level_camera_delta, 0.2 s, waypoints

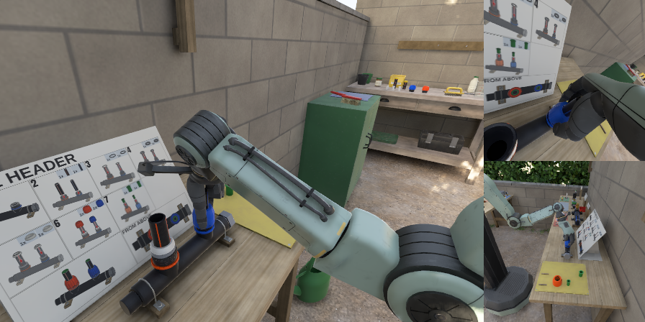R -84 364 479, -1 100 0, -5 0 100, 44, tips 19 23 149, 31 87 150, 8 86 150, -14 52 68. Base. Camera 475, 1 43 90, 100 -2 0

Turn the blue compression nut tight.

R499499500500535500486t501514497i499494499m499494499r500500500 B500500500
